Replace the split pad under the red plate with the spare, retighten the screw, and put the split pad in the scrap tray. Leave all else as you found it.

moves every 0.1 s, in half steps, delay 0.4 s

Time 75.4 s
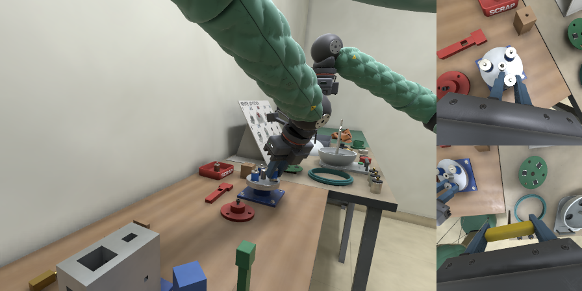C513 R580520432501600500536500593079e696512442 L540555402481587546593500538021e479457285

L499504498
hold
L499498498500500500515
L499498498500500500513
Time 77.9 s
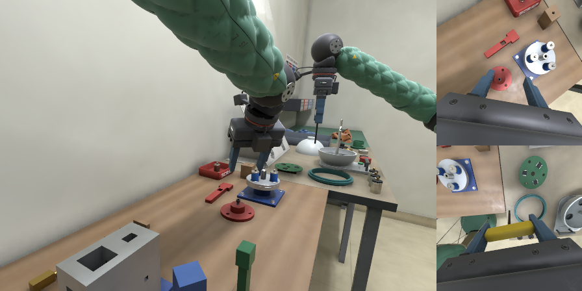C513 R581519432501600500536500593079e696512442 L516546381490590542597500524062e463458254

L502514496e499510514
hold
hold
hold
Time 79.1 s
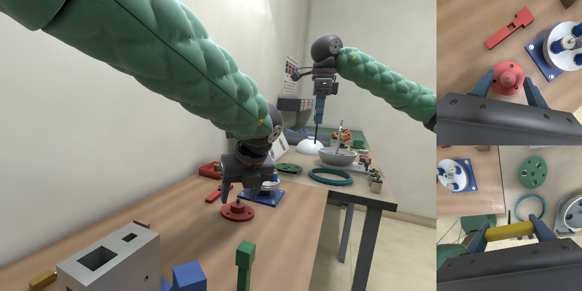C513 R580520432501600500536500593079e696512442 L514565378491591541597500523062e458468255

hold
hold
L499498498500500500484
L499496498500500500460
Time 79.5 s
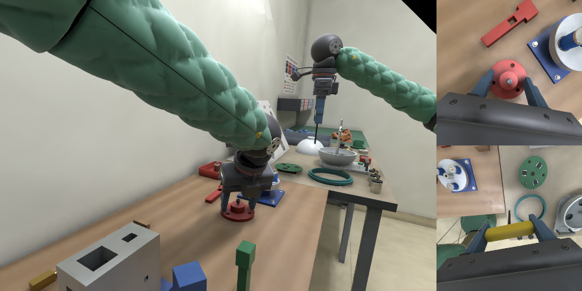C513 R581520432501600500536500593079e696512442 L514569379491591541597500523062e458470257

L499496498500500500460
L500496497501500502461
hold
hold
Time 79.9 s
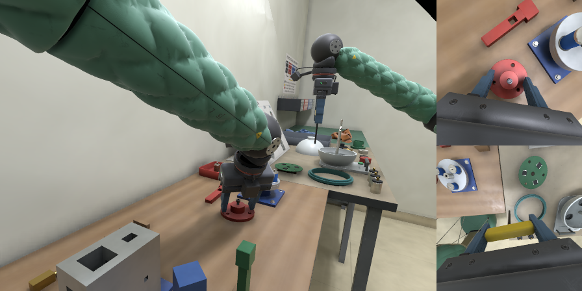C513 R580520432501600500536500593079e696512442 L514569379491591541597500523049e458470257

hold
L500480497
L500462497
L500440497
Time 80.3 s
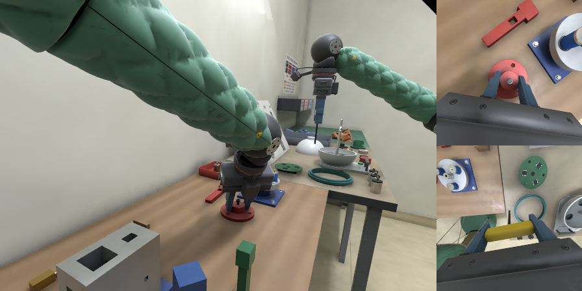C513 R581520432501600500536500593079e696512442 L514569378490591541597500523035e458470256

L502422499e509472486
L502406499e512464484
L505402503500502500500e515466487
L514408517e518472506
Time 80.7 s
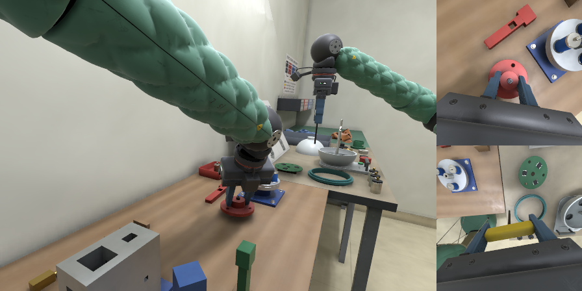C513 R580520432501600500536500593079e696512442 L513564378490591541597500523035e458468255

L527426535500504500500e521480530
L541452557500506500500e525492563
L554476572500508500500e529504586
L560490578500510500500e532510594
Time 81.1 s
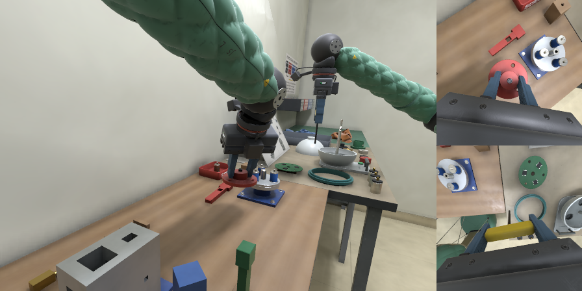C513 R581520432501600500536500593079e696512442 L514545379491591541598500522035e461460250

L558496576502510499500e532514592
L547506560503508500500e524520577
L535516544503506500500e518524564
L521524524
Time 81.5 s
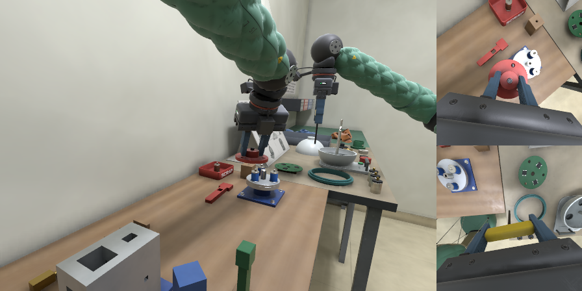C513 R581520432501600500536500593079e696512442 L524537393493591541599500517035e467457260

L509528508
L504526499
L500518497
L500508497
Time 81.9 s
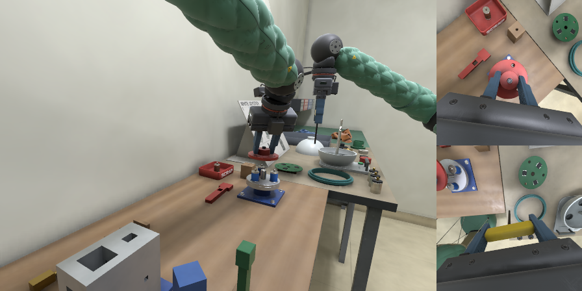C513 R580520432501600500536500593079e696512442 L533540405495591542599500512035e473458275

hold
hold
hold
L502498496
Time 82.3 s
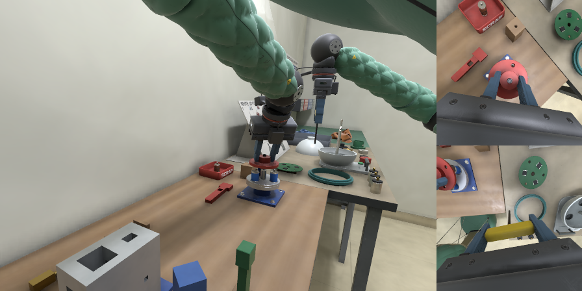C513 R580520432501600500536500593079e696512442 L533545406495591542599500512035e473461278

L503502495
L502506496
L500508497
L500508497
L502506496
L502502496
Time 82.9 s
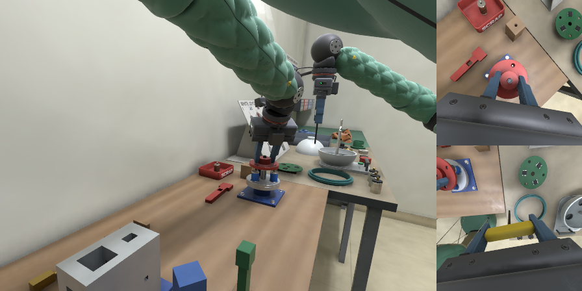C513 R581520432501600500536500593079e696512442 L534546406495591542599500512035e473461279

hold
L500498497
hold
hold
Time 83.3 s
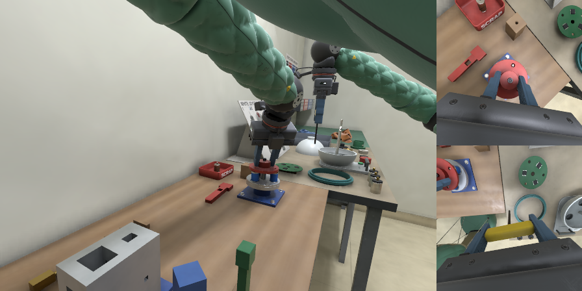C513 R580520432501600500536500593079e696512442 L534549405495591542599500512035e472462279

L500498497500498500521
hold
hold
hold
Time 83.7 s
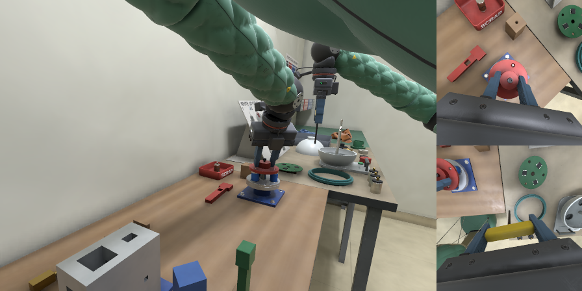C513 R581520432501600500536500593079e696512442 L534549406495591542599500512035e472463279

hold
hold
L502482499
R499496496 L500464497
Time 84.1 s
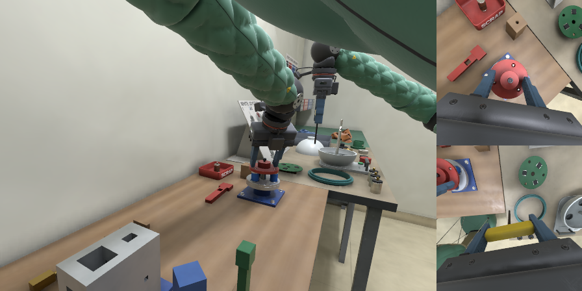C513 R580520432501600500536500593079e696512442 L534549405495591542599500513056e472463279

R488496489501496502500 L499446496
R473496478501492502500 L495436491
R455496470500490500500 L481434482e499484477
R440496462500486500500 L467442471
R430496452500482500500 L448460455
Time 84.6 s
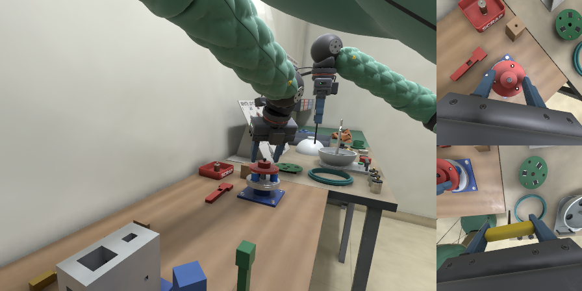C513 R580520432501600500536500593079e696512442 L534544406495591542599500513056e473461278

R419496446501480502500e425440515 L433478444
R413496446501480502500e417442514 L425490438
R412496444500478503500 L422494435
R415496444498480501500 L424498434
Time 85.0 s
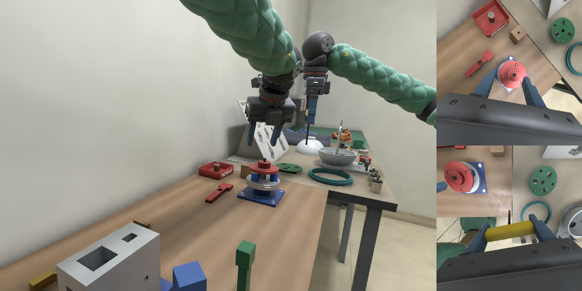C513 R569520425501600500527500596079e689504444 L529532401495591542599500513056e472457271

R421496449498482501500 L425498435e467524428
R434496457500484503500 L428498438e472522431
R447496464500486503500 L432496443e475524437
R461496473501490502500 L443498449
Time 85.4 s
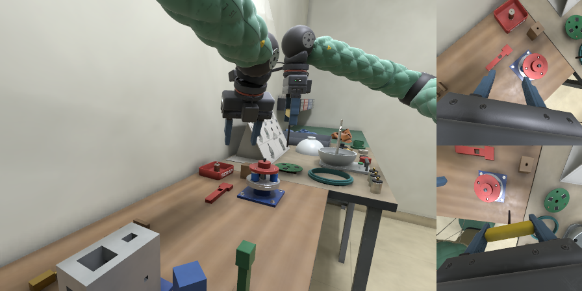C513 R551520414500600500512500599079e672490446 L512530389495591542599500513056e463458254

R473498481500494500500 L455498460
R488498489500496500500 L467498471
L476496478
L490496488
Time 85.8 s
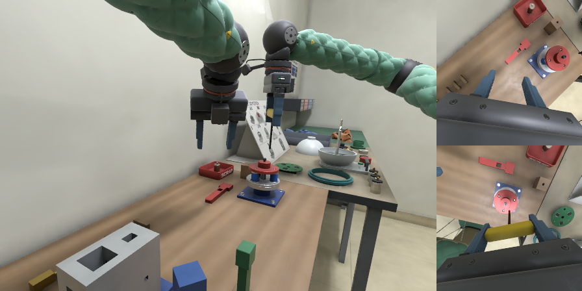C513 R537520406500600500500500600079e657479446 L497530376495591542599500513056e457462237

hold
hold
hold
R502510496
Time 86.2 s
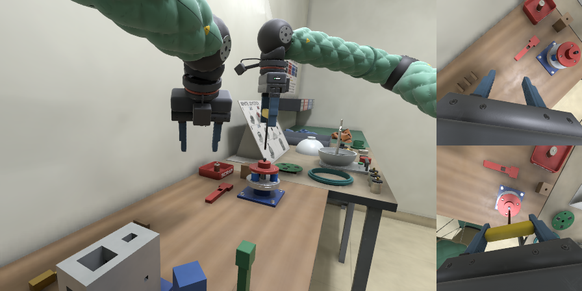C513 R534520405500600500498500600079e653477446 L490530371495591542599500513056e454465229

R502522496e491518508
R502524496
R500518497 L500498497
R500516497
R500514497500508500500
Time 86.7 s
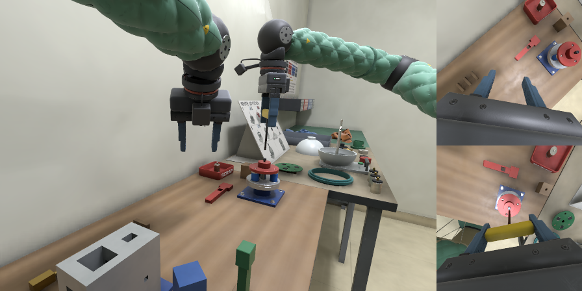C513 R534521404500600500498500600079e653477446 L490530371495591542599500513056e454465228

R500508497498546501500
R500500497500588500500e495490497
R500500497500608500500
R500502497500614500500e495484494
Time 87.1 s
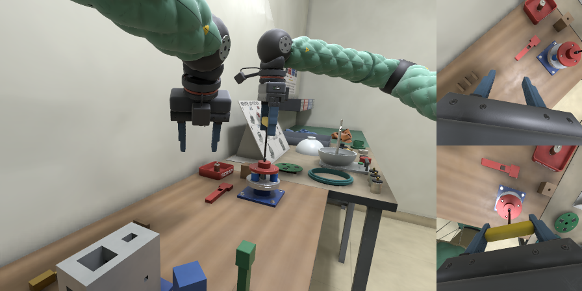C513 R534526404500600500498500600079e653480447 L490531371495591542599500513056e454465228

R500502497500614500500
R500502497500612500500e495484494
R500502497500612500500
R500502497498614501500e493482492
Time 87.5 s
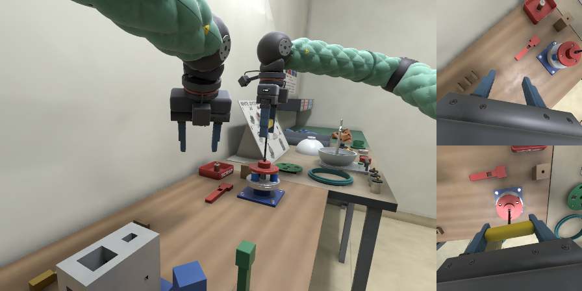C513 R534527404500600500549500587079e653478446 L490531371495591542599500513056e454465228

R502502499500612500500
R502502499500614500500e496480493
R502502499500614500500
R502502499500614500500e494476490
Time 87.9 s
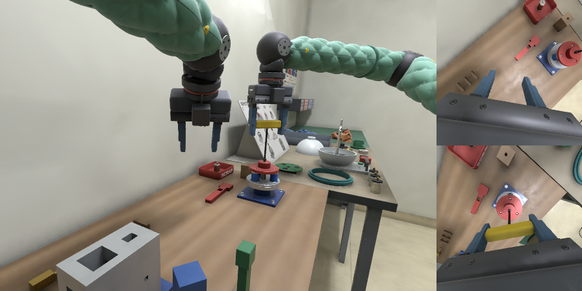C513 R534527404500600501598500521079e654473444 L490531371495591542599500513056e454466228

R502502499500612500500
R500502497500612500500e491474487
R500502497502614499500
R502502499500614500500e491470484 L500496497
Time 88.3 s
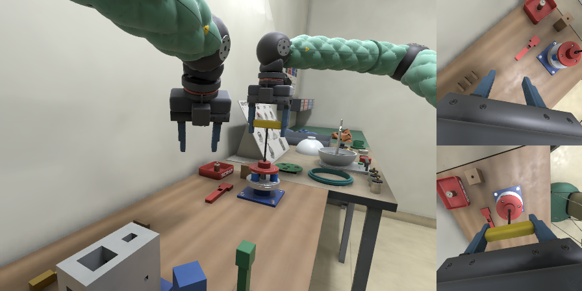C513 R534527405500600500581500442079e655468442 L490531371495591542599500513056e454465228

R503502497500614500500
R503502497500614500500e493468482
R502502496502614499500
R502502496502614499500e487462476
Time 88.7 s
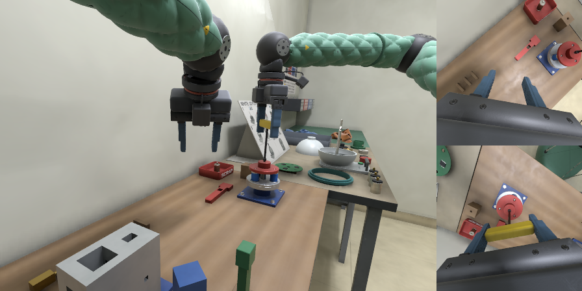C513 R534527405500600500512500401079e655462438 L490531371495591542599500513056e454466228

R502502496500614500500
R503502497500614500500
R503502497500612500500e484452469
R502502496500612500500
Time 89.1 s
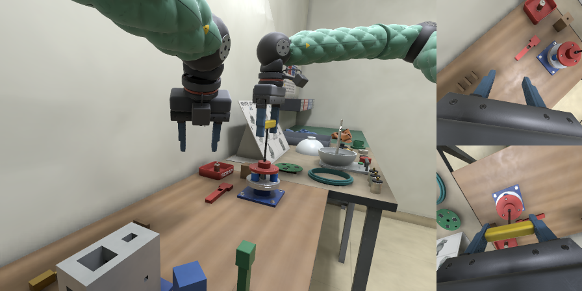C513 R534527405500600500435500424079e656454434 L490530371495591542599500513056e454465228

R502502496499612498500e477446459
R502502496499606498500
R502502496502568499500e478466471
R502502496502528499500
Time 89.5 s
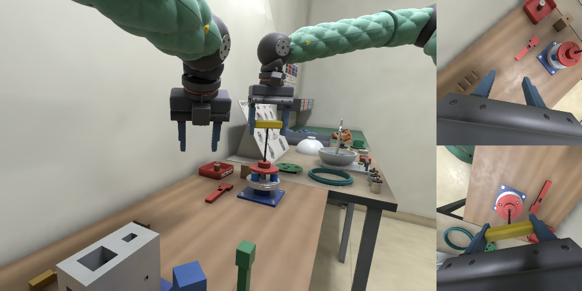C513 R534527405499600500400499498079e656444427 L490530371495591542599500513056e454465228

R502502499
hold
R503500497500498500500
R503492497500492500500
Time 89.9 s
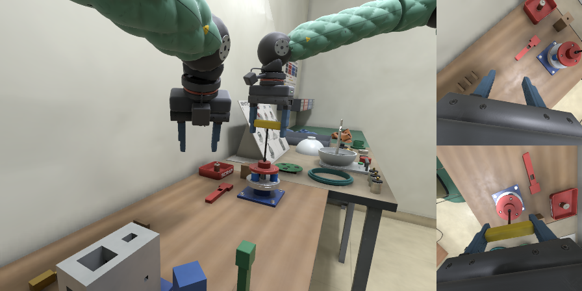C513 R534527404499600500422499563079e655434418 L490530370495591542599500513056e454465228

R503482497502478499500
R502482496502444499500
R500490497500412500500e491548545
R502496499500396500500e491560553
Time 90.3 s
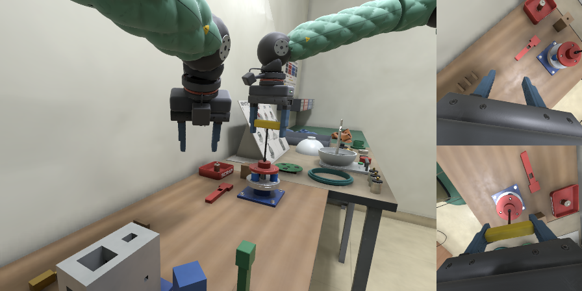C513 R534527404499600500423500564079e655434418 L490531371495591542599500513056e454465228

R502498499500394500500
R500498497500390500500
R500498497500394500500e488548535
R502496496500392500500
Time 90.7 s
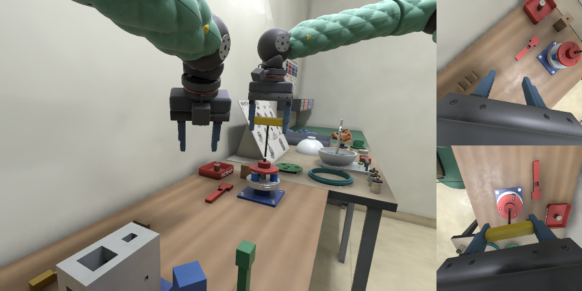C513 R534525404500600500404500530079e656439423 L490530370495591542599500513056e454465228

R502496499500394500500e488546532
R500496497500394500500
R502498499500394500500
R500498497500392500500e486538523
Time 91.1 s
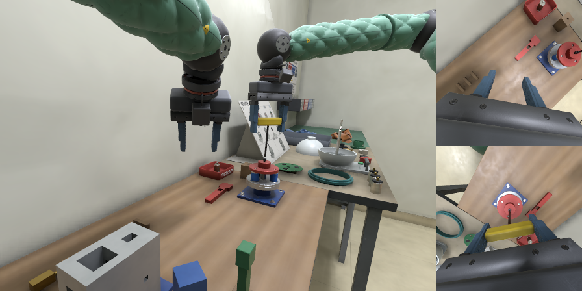C513 R534525405500600500412500452079e657450431 L490530371495591542599500513056e454465228

R500498497500394500500
R500498497500392500500
R500496497498390501500e487532519
R500498497498392501500
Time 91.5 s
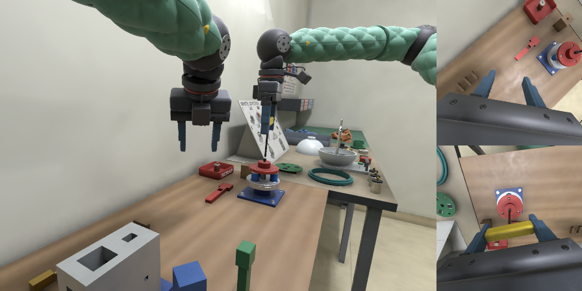C513 R535525405501600500473500404079e656458436 L490530371495591542599500513056e454465228

R500498497500394500500e486530517
R499496496500390500500
R500498497500392500500e485526513
R502496496500392500500
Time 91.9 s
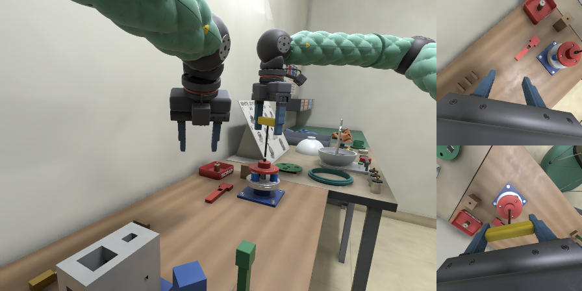C513 R534525405500600500551500414079e656465440 L490530371495591542599500513056e454465228

R502498496500390500500e485526513
R500496497500394500500
R500498497500392500500e488526513
R500496497501394502500
